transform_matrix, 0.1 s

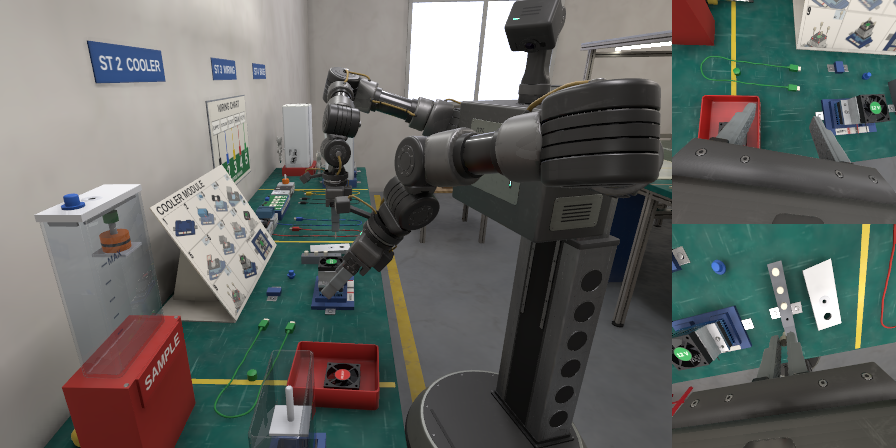R 475 -183 117, 1 0 -100, -26 -96 0, 10. L 557 183 151, 54 -31 -79, -50 -87 0, 76. Base. Camera 701 826 506, -21 -91 -35, -97 22 -1
right matrix: 0.965 -0.263 0.006 0.475 -0.263 -0.965 -0.003 -0.183 0.007 0.001 -1.000 0.117; gripper: 0.010
left matrix: 0.680 -0.500 0.535 0.557 -0.395 -0.866 -0.307 0.183 0.617 -0.003 -0.787 0.151; gripper: 0.076
base: 0.000 0.000 0.000

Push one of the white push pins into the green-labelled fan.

right matrix: 0.965 -0.262 0.003 0.482 -0.262 -0.965 -0.006 -0.144 0.004 0.005 -1.000 0.144; gripper: 0.000
left matrix: 0.681 -0.500 0.535 0.557 -0.395 -0.866 -0.308 0.184 0.617 -0.002 -0.787 0.150
